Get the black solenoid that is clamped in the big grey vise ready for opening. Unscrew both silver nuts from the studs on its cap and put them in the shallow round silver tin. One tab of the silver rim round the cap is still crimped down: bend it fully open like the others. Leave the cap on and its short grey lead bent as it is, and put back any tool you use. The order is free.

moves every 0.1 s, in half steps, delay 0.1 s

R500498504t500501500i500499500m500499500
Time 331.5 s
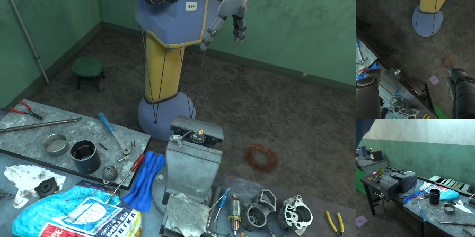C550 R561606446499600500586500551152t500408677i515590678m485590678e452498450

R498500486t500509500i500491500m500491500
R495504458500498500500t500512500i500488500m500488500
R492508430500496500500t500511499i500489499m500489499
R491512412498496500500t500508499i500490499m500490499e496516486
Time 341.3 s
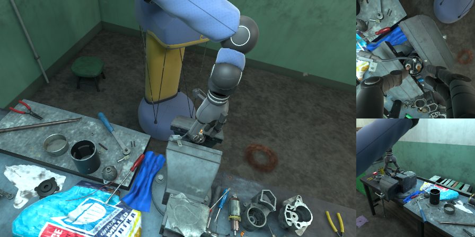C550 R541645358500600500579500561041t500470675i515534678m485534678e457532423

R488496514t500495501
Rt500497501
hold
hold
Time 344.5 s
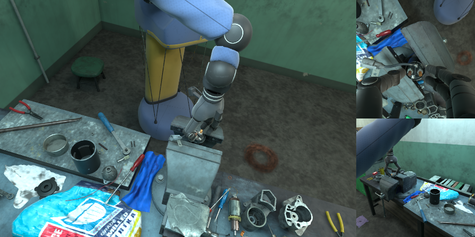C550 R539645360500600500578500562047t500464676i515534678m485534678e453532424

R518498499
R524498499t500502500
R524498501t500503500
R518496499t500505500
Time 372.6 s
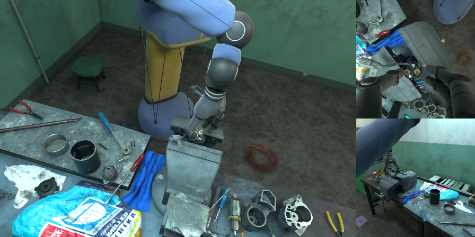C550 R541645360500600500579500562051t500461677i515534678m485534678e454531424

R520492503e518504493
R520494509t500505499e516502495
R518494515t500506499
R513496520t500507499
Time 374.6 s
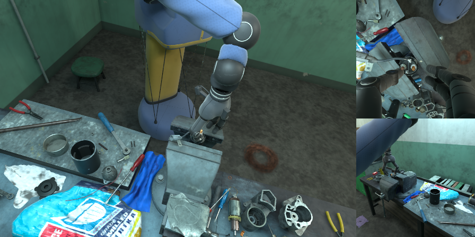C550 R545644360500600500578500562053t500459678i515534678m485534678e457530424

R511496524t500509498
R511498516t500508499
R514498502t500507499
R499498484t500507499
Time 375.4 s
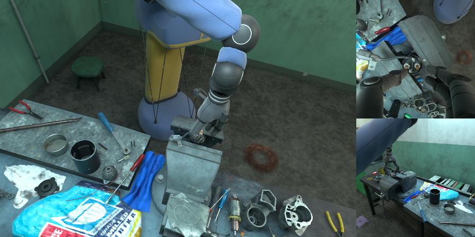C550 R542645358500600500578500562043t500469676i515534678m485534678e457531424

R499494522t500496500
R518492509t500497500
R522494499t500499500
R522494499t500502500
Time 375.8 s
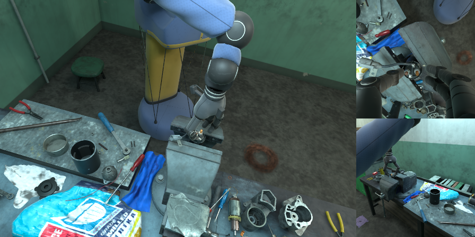C550 R541644361500600500579500562051t500461677i515534678m485534678e454531424

R520494503t500504500
R518494509t500505500
R518496515t500507499
R515496521t500508499
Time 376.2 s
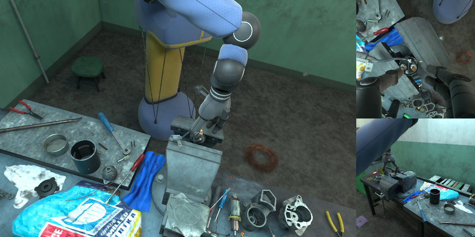C550 R545644360500600500578500562053t500458677i515534678m485534678e457530424

R513498522t500510499
R513498518t500509499
R514498502t500504499
R497498478e516504495
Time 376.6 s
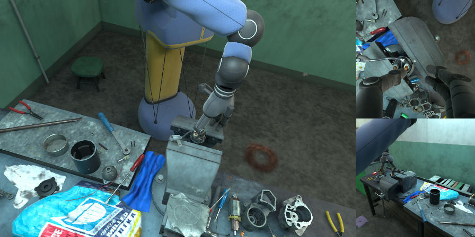C550 R548644363500600499578500562046t500465677i515534678m485534678e458530424

R475498463
R457502483t500499500
R452502508t500497500
R471498523
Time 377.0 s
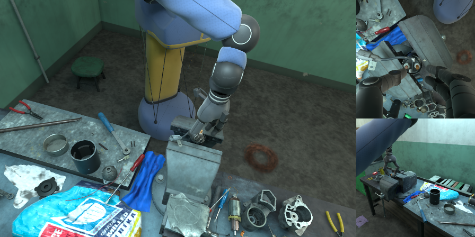C550 R542645358500600500578500562045t500467676i515534678m485534678e457531424

R499494522
R518494509
R522494499t500500501
R522494499
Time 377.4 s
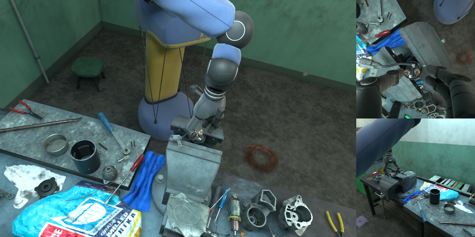C550 R541644361500600500579500562051t500461676i515534678m485534678e454531424

R520494503t500504500
R520496509t500506499
R518496515t500507499
R515496521t500508499
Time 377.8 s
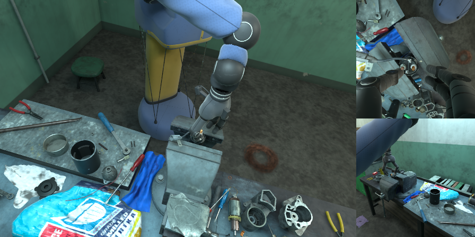C550 R545644360500600500578500562053t500459677i515534678m485534678e457531424

R511496524t500509498e506500498
R511498516t500507498e512500496
R512498502t500505499
R497500478
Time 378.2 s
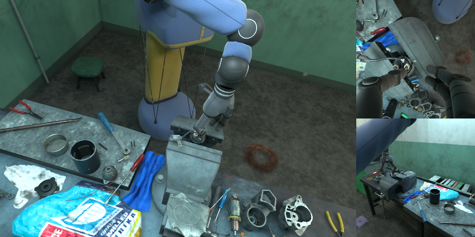C550 R548644363500600499578501562046t500466676i515534678m485534678e458529424

R477500463t500503500
R457502483t500499500
R452500508t500496500
R467496517t500496501
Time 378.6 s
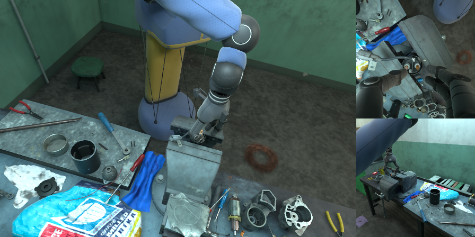C550 R541645358500600500579500562044t500468676i515534678m485534678e457531423

Rt500497501
hold
R504498500
hold
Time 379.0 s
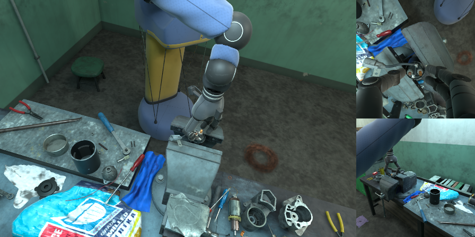C550 R539644359500600500578500562047t500464677i515534678m485534678e453531424

hold
R504496510
R509496516
R516494509e516498497
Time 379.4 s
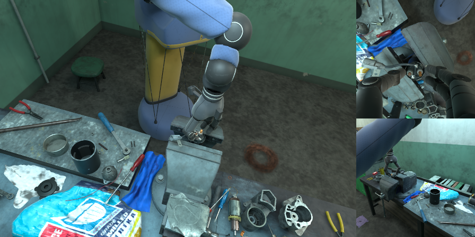C550 R539645360500600500578500562048t500464677i515534678m485534678e453531424

R518494499e524498495
R520494499
R520496503t500503499
R520496509t500504499
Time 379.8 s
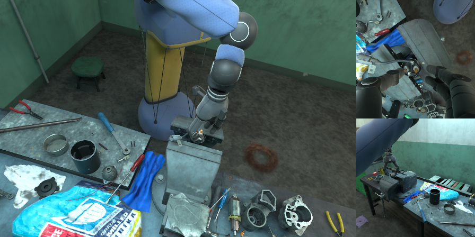C550 R543644360500600500579500562051t500461677i515534678m485534678e456530424

R518496515t500505498
R513496520t500506498
R509496524502502500500t500507498
R509498516t500506499
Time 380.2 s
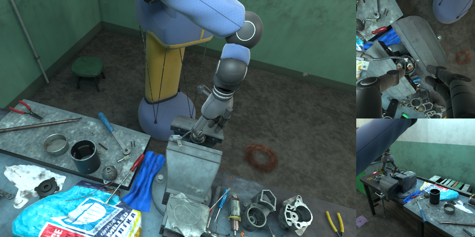C550 R547644362500600500578500563048t500464676i515534678m485534678e458530424

R510498502t500503500
R495498480t500502501
R475500465t500501501
R457502483t500498501e478506501
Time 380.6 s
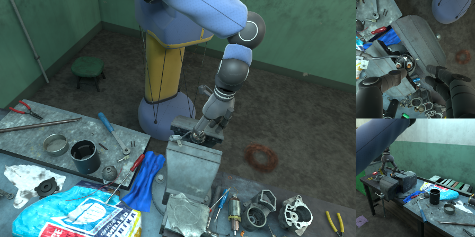C550 R546644360500600500579500562044t500467676i515534678m485534678e460530423

R452500508t500497500
R473496523t500497500
R499494522
R516494509
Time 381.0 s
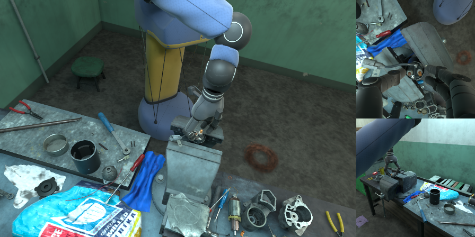C550 R539644360501600501579499562047t500464676i515534678m485534678e453531425

R520496499
R522496499t500503500
R520496503
R520496509t500505499
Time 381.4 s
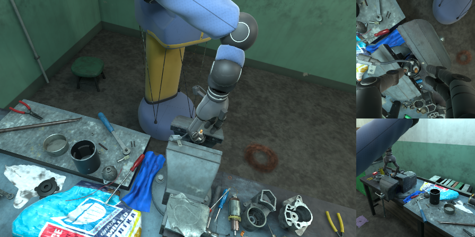C550 R543644360500600501579500561051t500460677i515534678m485534678e456531424

R520496515t500506499
R515496521t500507499
R511496524t500509498
R511498518
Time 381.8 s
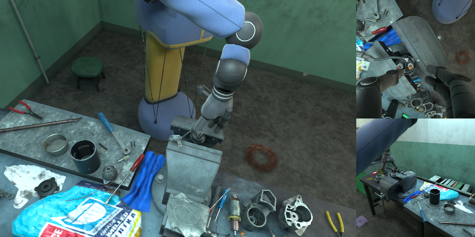C550 R546644362500600500578500562048t500463677i515534678m485534678e458530424

R514498502t500504499
R499498478t500501500e516504495
R477498463t500501500e502506498
R457500483t500498501e476510501
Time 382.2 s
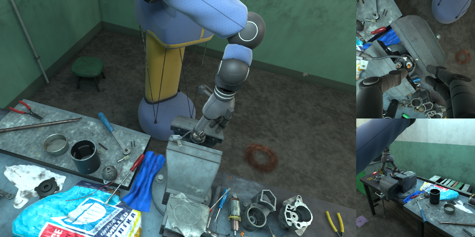C550 R546644360500600500579500562043t500468676i515534678m485534678e460530423

R452500508t500497501e456508507
R471496523t500497500
R499494522t500497500
R516494509
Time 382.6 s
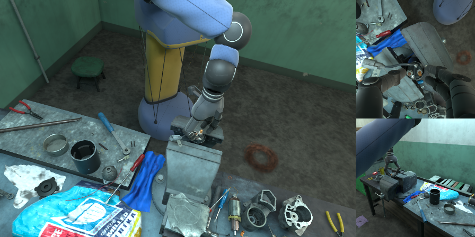C550 R539644360501600500579499562047t500465676i515534678m485534678e453531425

R520496497
R520496497t500502500
R520496503t500504500
R520496511
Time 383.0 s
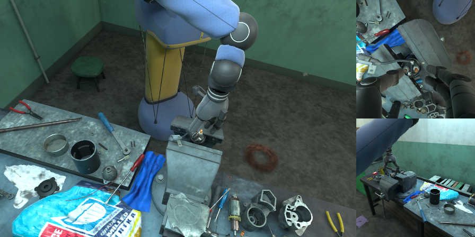C550 R543644360500600501579500561051t500461677i515534678m485534678e456530424

R519496517t500505499
R515496521t500507499
R511496524t500509499
R513496518t500511498
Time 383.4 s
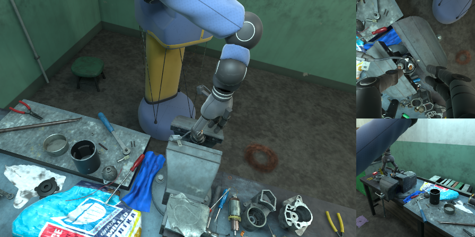C550 R546644361500600500578500562052t500460677i515534678m485534678e458530424

R514496504t500505499
R497498478t500499500
R475500463e502508496
R457502481e478506503
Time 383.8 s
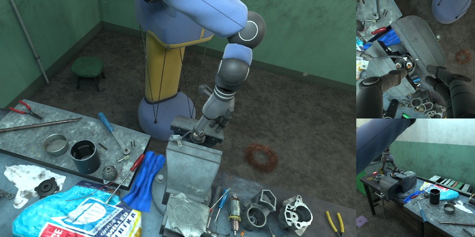C550 R546644360500600500579500562045t500467676i515534678m485534678e460530423

R454498511t500498500
R473494523
R499494522
R516496509
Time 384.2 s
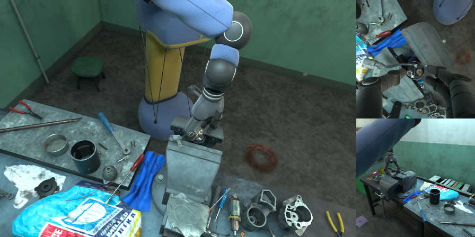C550 R539644360501600500579499562047t500465676i515534678m485534678e453531425

R520498497
R522496497t500502500
R522496505t500503500
R520494511t500504500
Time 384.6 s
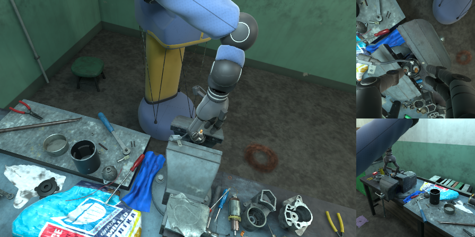C550 R543644360500600501579500561051t500461677i515534678m485534678e456531424

R517496517t500506499
R515496521t500508499
R511496524
R513498518t500511498
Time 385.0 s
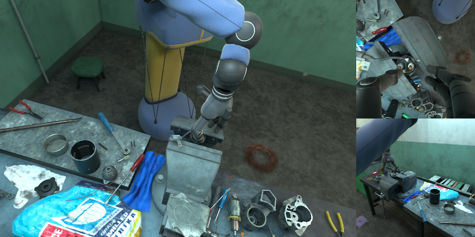C550 R546644361500600500578500563052t500460677i515534678m485534678e458530424

R514496504t500505499
R497498478t500499500e516504495
R475498463
R457500483
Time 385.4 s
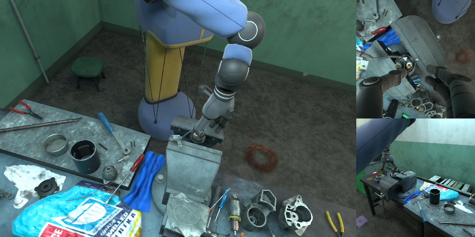C550 R546644360500600500579500562045t500467676i515534678m485534678e460530423

R454498509t500498500
R473496523
R499494522
R516496509
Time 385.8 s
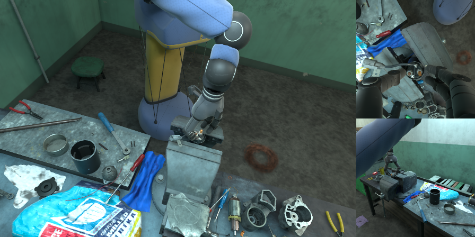C550 R539644361500600501579499562047t500465676i515534678m485534678e453531425

R520496497
R522496497t500502500
R522496503t500503500
R520496511t500504500
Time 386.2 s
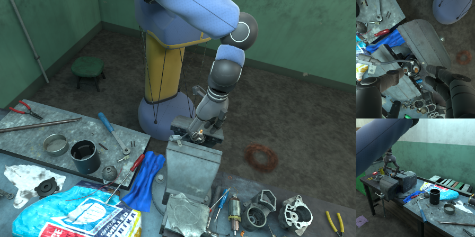C550 R543644360500600501579500561051t500461677i515534678m485534678e456531424

R517496517t500505499
R515496523t500507499
R513498524t500510498e506500498
R513498518t500512498
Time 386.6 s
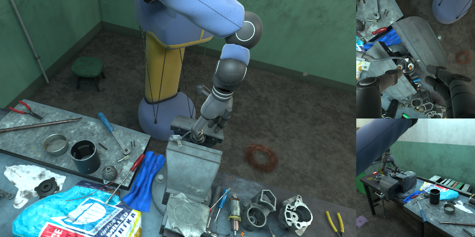C550 R546644361500600500578500563053t500458677i515534678m485534678e458531424

R514496504
R497498480t500502500
R475500463t500501500
R457500481t500498500
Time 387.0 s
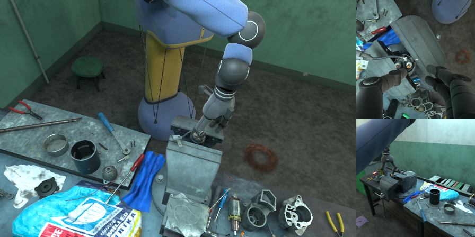C550 R546644360500600500579500562044t500468676i515534678m485534678e460530423

R452498508t500497500
R467494517
hold
hold
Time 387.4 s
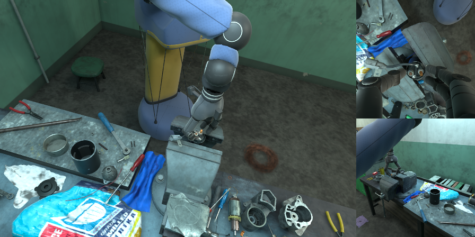C550 R538644359500600500579499562047t500465676i515534678m485534678e453531424

R504498502
hold
hold
R504494510e504498500
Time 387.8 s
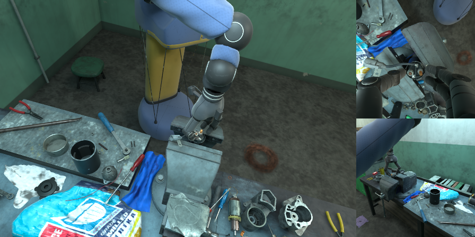C550 R539644359500600501579500561047t500465676i515534678m485534678e453531424

R512494514498498500500e506496500
R516494507
R518496499
R520498497t500502500
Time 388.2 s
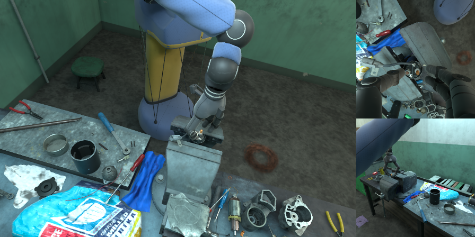C550 R541644360500600500578500562049t500462676i515534678m485534678e454530425

R520498503
R520496511
R518496515t500504500
R513496520
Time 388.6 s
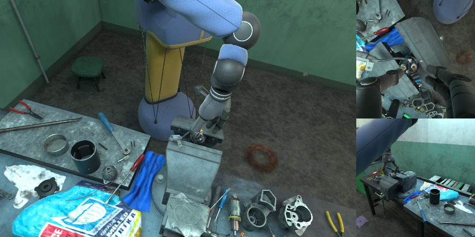C550 R545644360500600500578500562052t500460677i515534678m485534678e457530424

R509496522t500507499
R511498516
R514498500
R497498478t500499500
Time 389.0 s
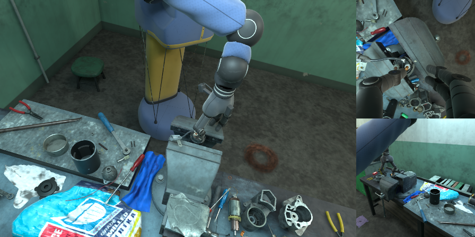C550 R548644363500600500578500563045t500466676i515534678m485534678e458530424

R475498463e502506496
R457500483t500498500
R452496510t500498500
R471494525
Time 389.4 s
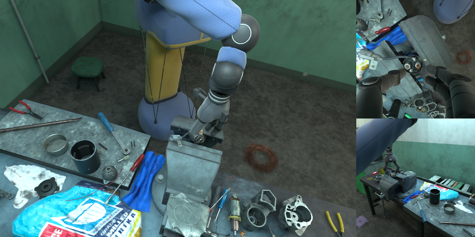C550 R541644358500600500578500562046t500465676i515534678m485534678e457530424

R499492522
R518496509
R522498497
R520498497t500502500
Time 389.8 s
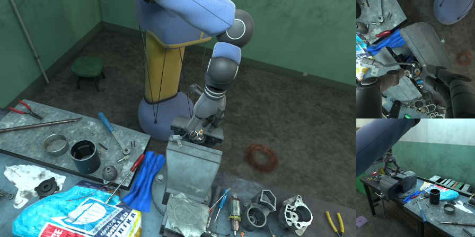C550 R541644360500600500578500562050t500462677i515534678m485534678e454530425

R520496503
R518496511t500504500
R518496515
R515496521t500506499
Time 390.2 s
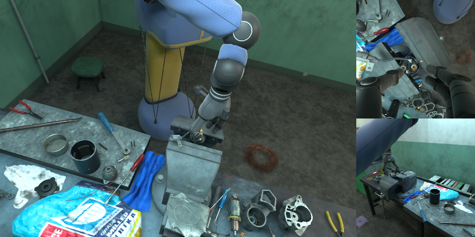C550 R544644360500600500578500562052t500460677i515534678m485534678e457530424

R511496522t500508499
R511496516e512500498
R514496502
R499498478t500499500
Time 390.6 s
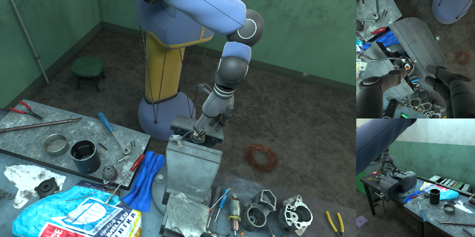C550 R548643363500600500578500563045t500467677i515534678m485534678e458530424

R475498463t500498500
R457500483
R452498510t500498500
R471494523
